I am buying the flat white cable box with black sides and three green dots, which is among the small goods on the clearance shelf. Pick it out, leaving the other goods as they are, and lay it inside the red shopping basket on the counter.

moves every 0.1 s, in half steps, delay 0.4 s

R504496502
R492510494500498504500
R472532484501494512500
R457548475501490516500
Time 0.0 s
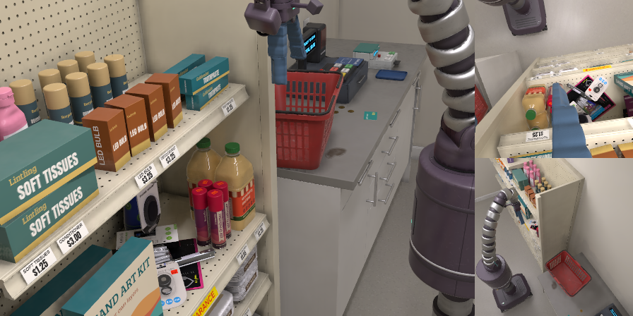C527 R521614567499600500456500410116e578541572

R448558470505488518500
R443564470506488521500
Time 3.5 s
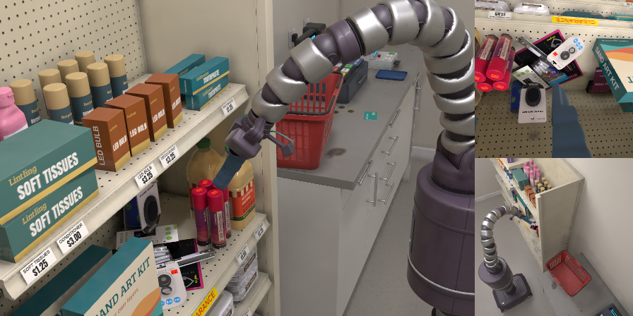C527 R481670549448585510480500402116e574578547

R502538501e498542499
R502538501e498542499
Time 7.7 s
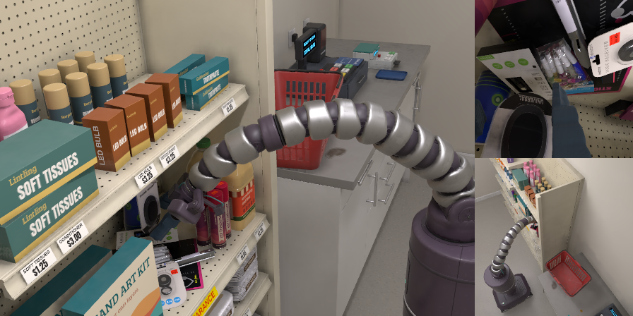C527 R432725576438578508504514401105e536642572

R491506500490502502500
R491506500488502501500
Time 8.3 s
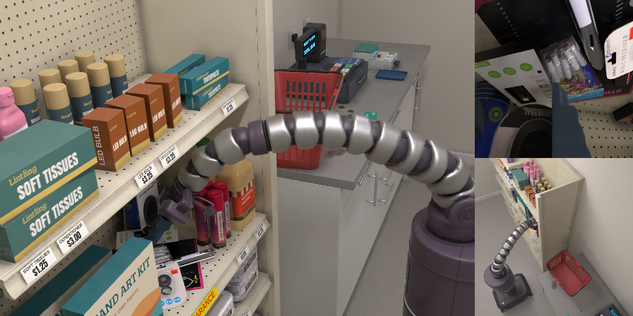C527 R427731580442581502504505400105e529651579

R498496499490502502500
R499496502492504503500
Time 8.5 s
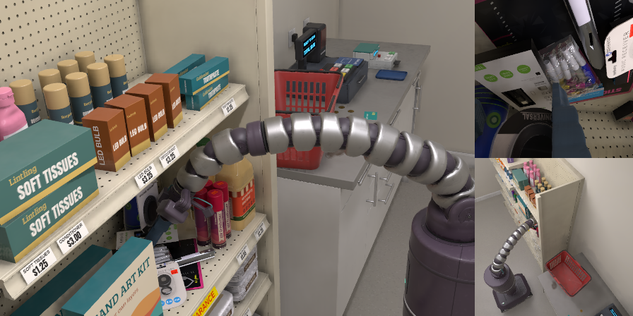C527 R425733580442581498503500400105e528653580

R500498500493504501500
R499498502493504501500
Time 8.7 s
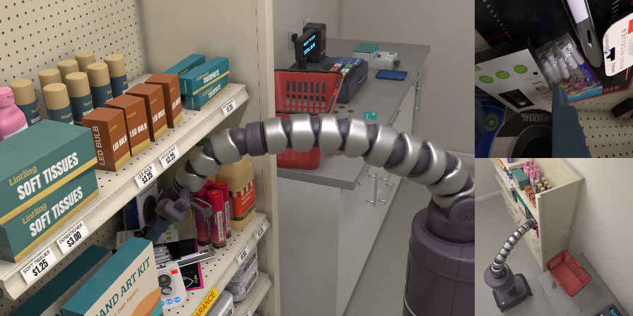C527 R424733579441581495503496400105e528653582

hold
R502496501497502501500
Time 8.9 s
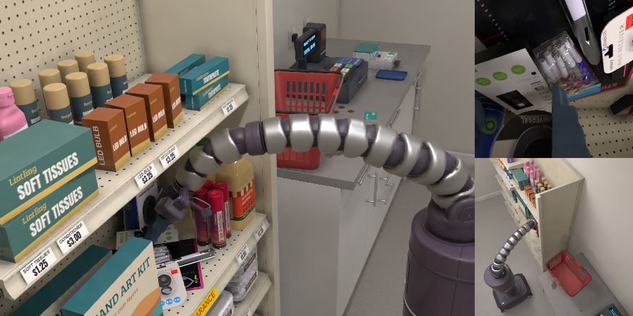C527 R424733579441580492503492400105e528654583

hold
R502496501499500502460
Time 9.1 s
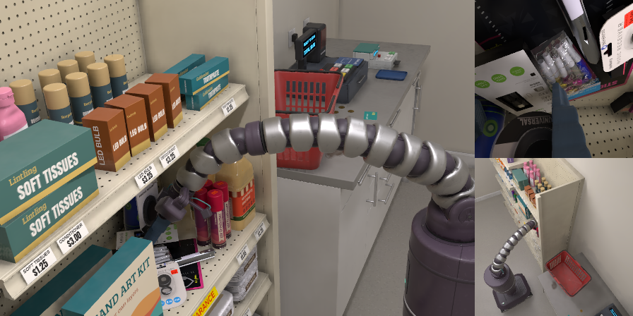C527 R424734579440580491502490401105e528654584

R504496502499500502460
R504496502500500500460
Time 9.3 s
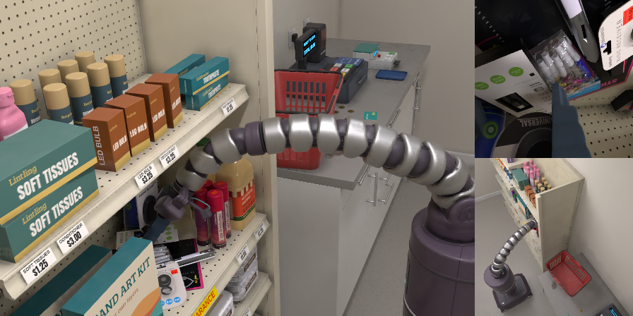C527 R423734579440579490500488401105e528655584

R504496502500500500460
R502496501500500500490
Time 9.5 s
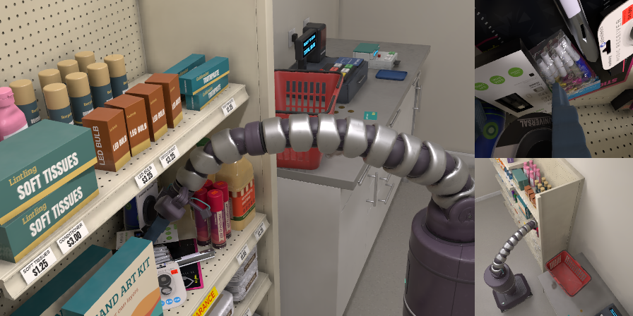C527 R423734579440579490500487401105e528655584

R502496501500500500490
R502496501500500500490
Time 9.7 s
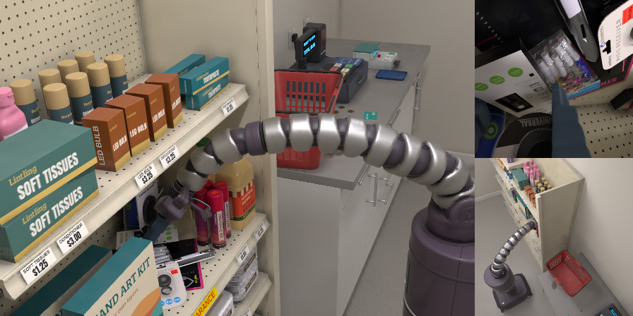C527 R423734579439579490500487401092e528654585

R504494502503500499490
R505492503505498498500
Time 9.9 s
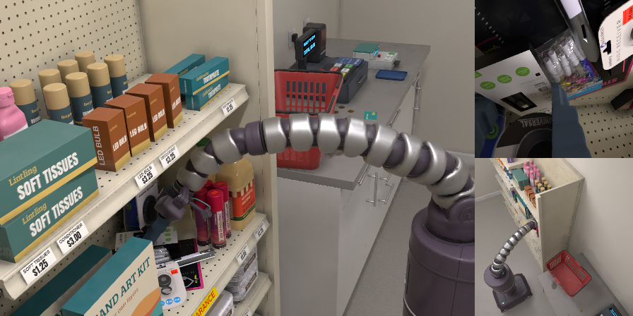C527 R423734579440579490500487401089e528654584

R505492504507498499500
R506492505509498500500
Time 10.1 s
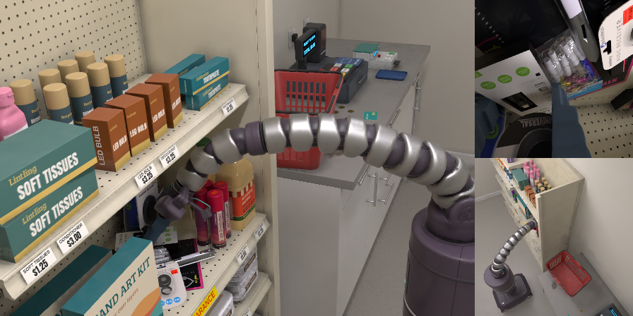C527 R423734579440579490500487401088e528655584

R506492505509500500500
R506490505510502498500
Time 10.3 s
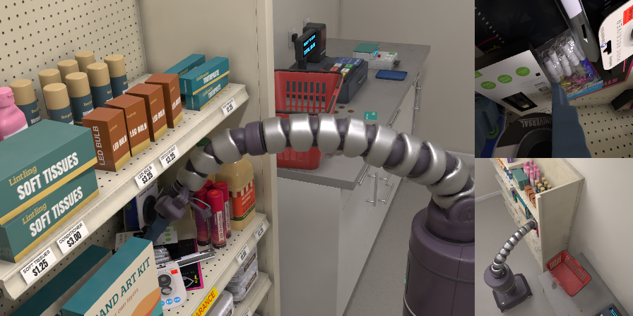C527 R423734579440579490500488401088e528654584

R508492506512504497500
R509492504512504499500
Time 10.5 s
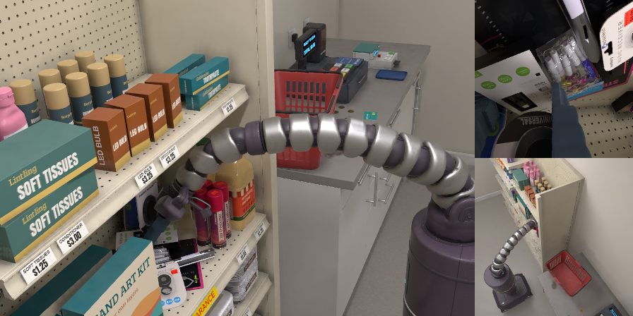C527 R424733580441580492501490400088e528654584

R512492503510504498500
R513492502509506495500
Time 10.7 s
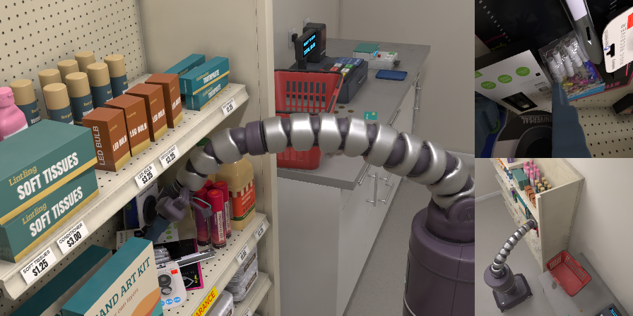C527 R424733580441580494501494400087e528653582

R513494502507508495500
R511492501506510496500
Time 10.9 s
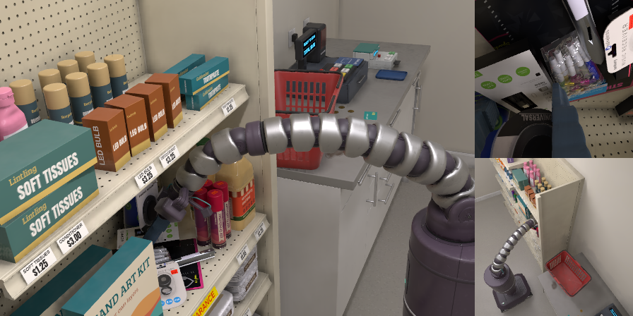C527 R425733581442581499500498400087e528653580

R508490502505510498500
R507488499504510500500
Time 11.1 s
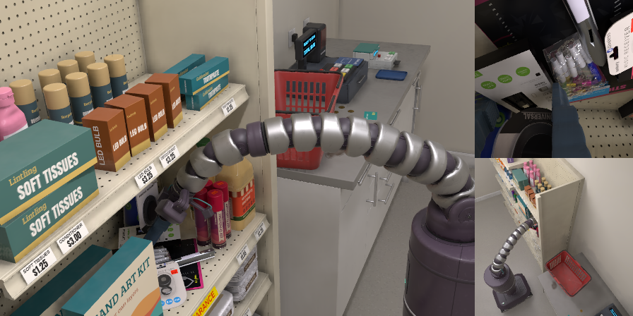C527 R425733581442581502498501400087e529652578

R506490496502512501500
R507490495499512502500
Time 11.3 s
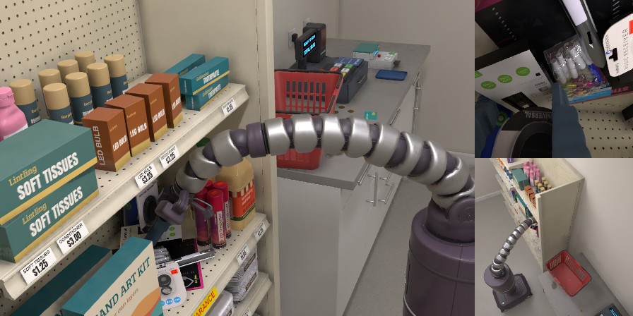C527 R427732581444582506495504400087e528652576

R507490495496510503500
R507490495495508502500
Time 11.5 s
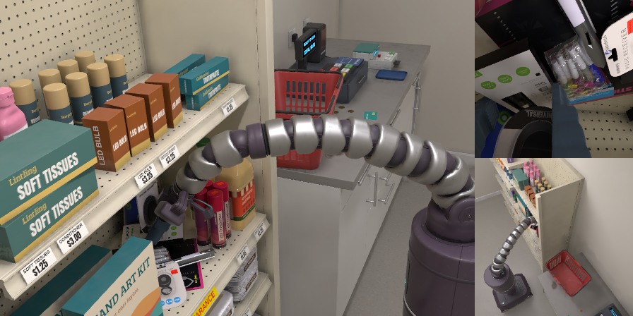C527 R427732581445583509492506400087e528651574

R505490494495506502500
R503494495497504501500
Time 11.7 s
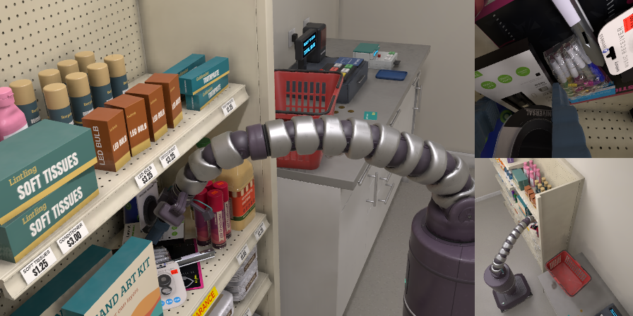C527 R428731580445583513487507401087e529651572

R503494499499502502500
hold
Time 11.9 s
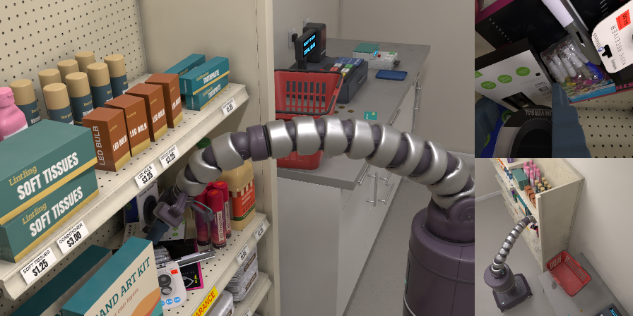C527 R428730580445582514483506402087e529650571

hold
hold
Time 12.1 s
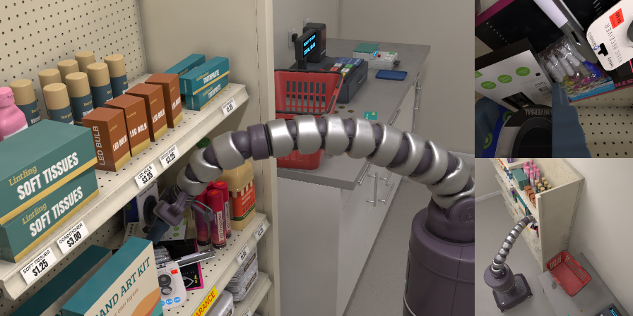C527 R429730579445582514481504402087e530650571

R501496494496504503500
R501494489492508503500
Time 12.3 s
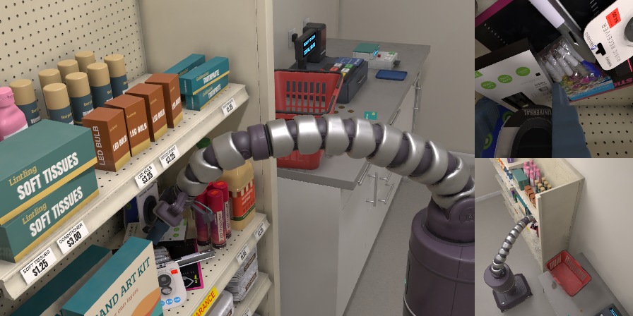C527 R429730579445582514480503402087e530650570

R503490486491510505500
R503490486488510505500
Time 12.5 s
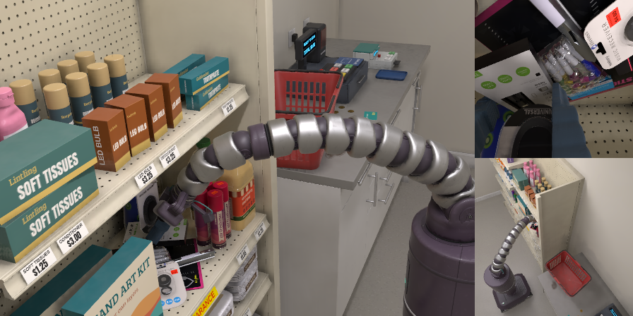C527 R429729579444582514480503402087e530649570

R505488485488512507500
R507488486488512507500
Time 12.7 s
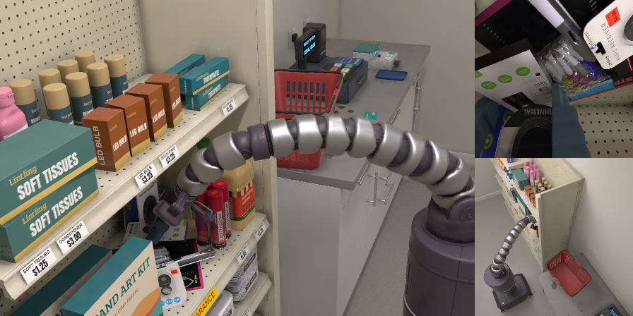C527 R428729578444582514478502402087e530649570

R510482474488510505500
R510474465487506505500
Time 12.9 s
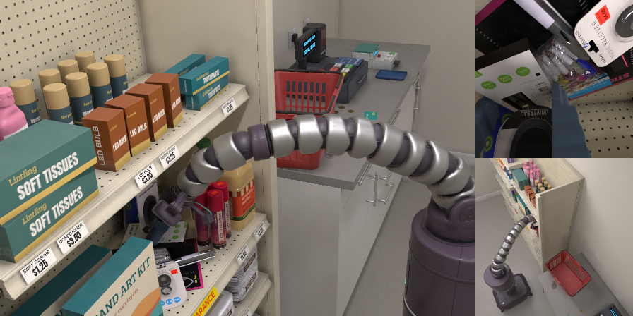C527 R428729577443581513475498403087e530649569

R513480455488496501500
R513488451492486498500
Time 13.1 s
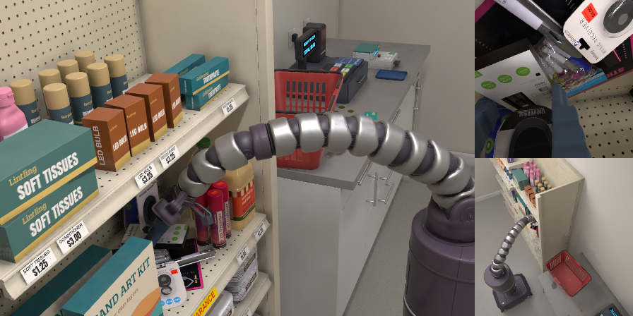C527 R428728575442580512471492405087e531648569

R513494451499482497500
R515492456504482497500
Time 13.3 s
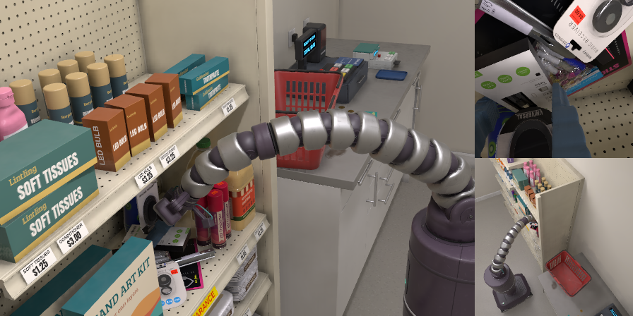C527 R429727572440579510467487406087e533646568

R524484460507484495500
R534474466509490495500
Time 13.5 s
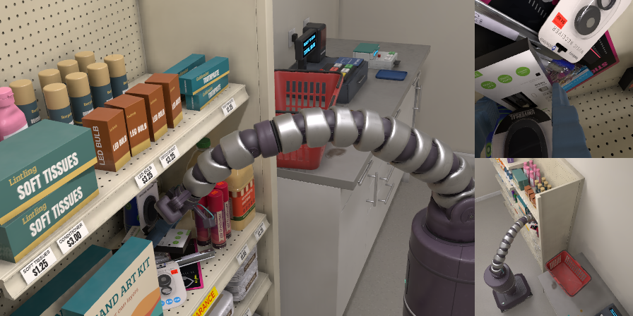C527 R430725569439579508467483407087e534644567

R545462471506494496500
R552450476501498498500
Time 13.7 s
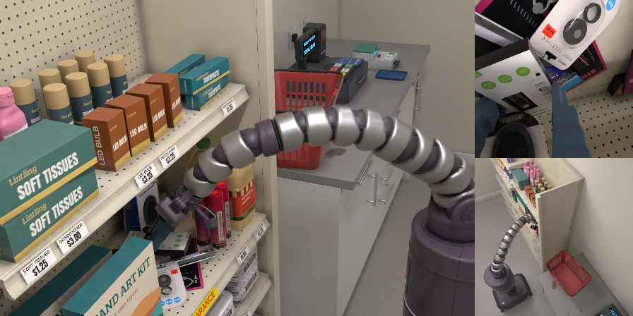C527 R431724562439579502474482405087e535643566

R560442482
R564440487500502500500
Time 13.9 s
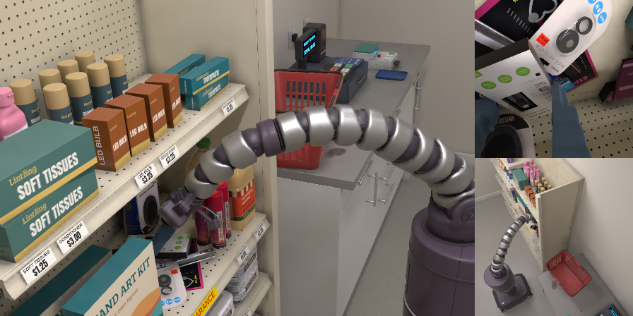C527 R433723558440580500479485403087e536642564

R572432493
R579430498503500499500
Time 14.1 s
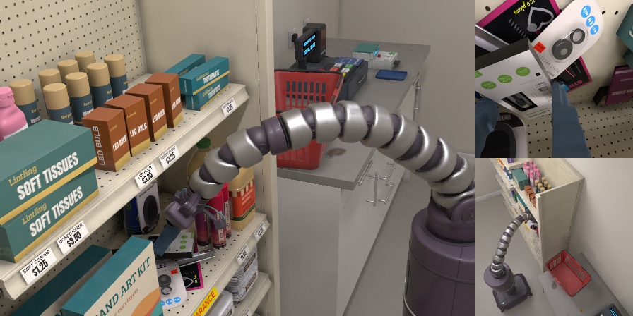C527 R436722555441581501481488403087e540637561

R588432503500496496500
R591430504
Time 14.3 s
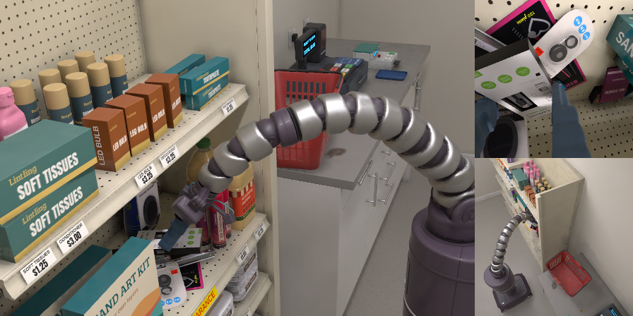C527 R444715552440580501482487402087e546631560

R597438516
R598444528501502494500
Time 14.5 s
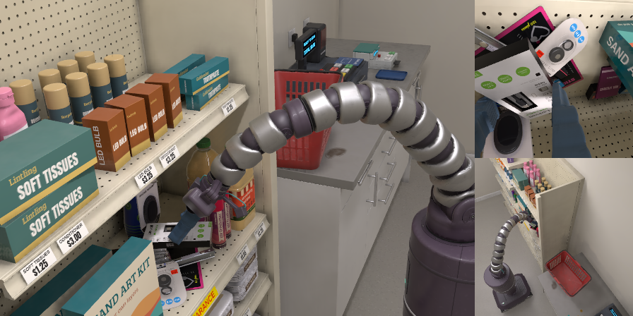C527 R449710551439580501481488403087e554624559

R597450538501504494500
R596454545502508496500
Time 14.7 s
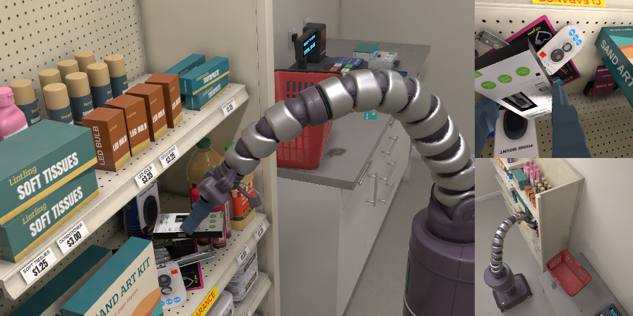C527 R460701551439579501483488402087e563617559

R596458549502512496500
R596464553503516495500
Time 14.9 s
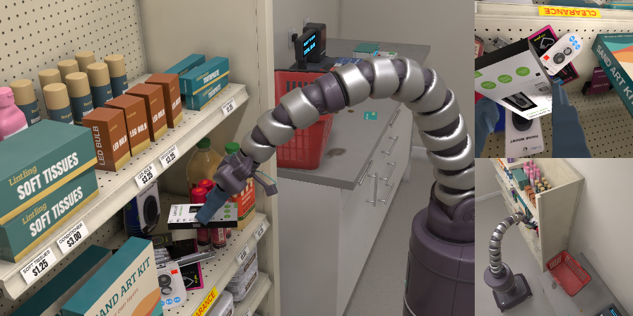C527 R470695552439579500483487402087e573610561

R594466559501518494500
R595472562499520493500
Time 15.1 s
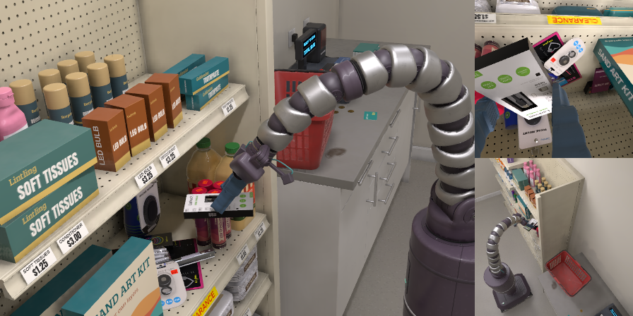C527 R478691555439579500483487402087e583604563

R595476562499520493500
R593478565497522492500
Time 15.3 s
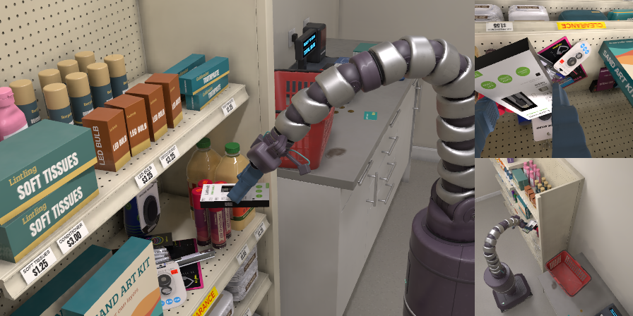C527 R491686561439579503479487403087e593600565

R593484570496524489500
R589484572498526490500
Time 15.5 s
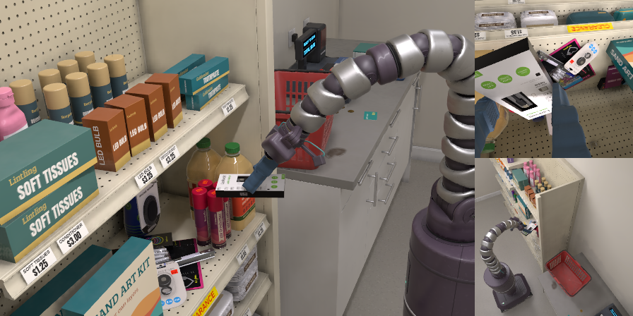C527 R501683567440580507473487405087e603597566

R586486580499528488500
R577486584501530489500
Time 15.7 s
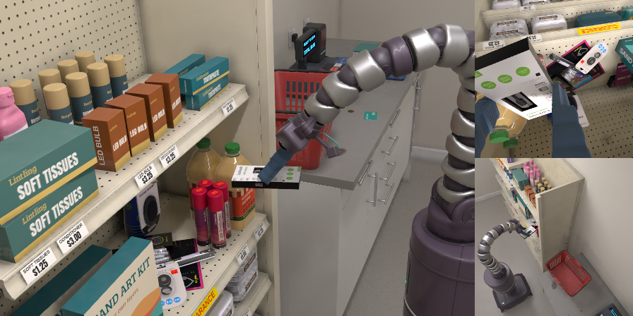C527 R511680573441580510466487407087e612595568

R571488592503532490500
R562486597504532491500
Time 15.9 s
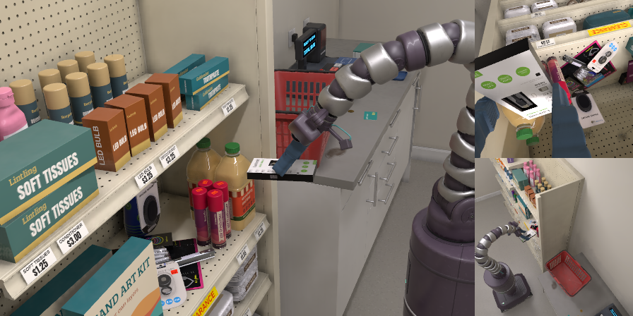C527 R521679580444582513458485410087e620594570

R553486606506530492500
R544486610507530495500
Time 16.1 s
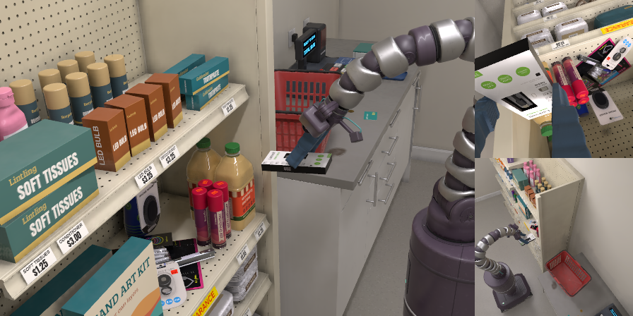C527 R528678586447583516452485414087e627593572

R530484612506526501500
R518482613509524504500
